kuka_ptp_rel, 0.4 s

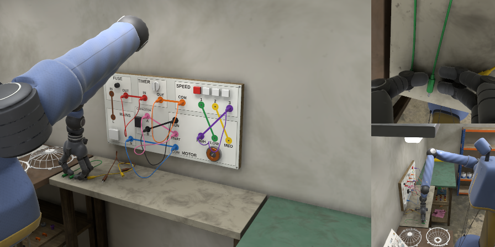R joints 108 -7 -129 97 -40 10 -84, 655 243 823, 0 14 -99, 14 -98 -14, 16, tips 0 -20 158, 15 18 159, -15 18 159. Torso joints 699. Base. Camera -398 -933 1526, 83 48 -29, 50 -87 -1

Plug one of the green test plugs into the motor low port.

GRIP(4.4)
SET_thumb({thumb_x 0.0, thumb_y 2.9, thumb_z 0.4})
SET_index({index_x 0.0, index_y -4.6, index_z -0.3})
SET_middle({middle_x 0.0, middle_y -4.7, middle_z -0.3})
